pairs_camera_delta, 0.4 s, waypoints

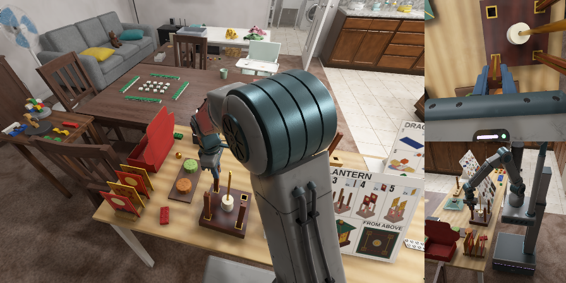R 17 114 696, 17 74 65, -29 67 -69, 18. Base. Camera 725, 0 -72 -69

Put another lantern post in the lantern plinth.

position x=+0 y=+3 z=+3 rotation rx=-0.5 ry=+0.0 rz=+0.0 grip=+16 | base forward=+0 left=+0 turn_left=+0.0
